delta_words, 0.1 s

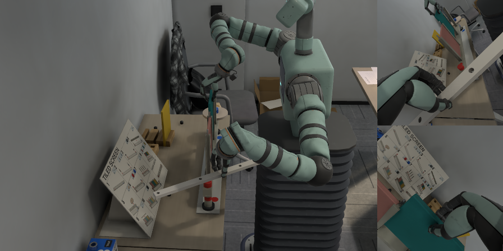R 51 799 1622, 2 100 2, -100 2 7, 5, tips 13 27 105, 18 46 105, 3 45 106. L 67 814 1139, 0 100 0, 46 0 -89, 17, tips 12 -27 106, 18 -56 105, 4 -57 107. Base. Camera 1146, -2 49 87, 100 4 0

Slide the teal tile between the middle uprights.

R down 35 tipaway 0 close 5t499512496i499494498m501495497 L right 0 close 15t500485496i500507498m500508497 B500500500
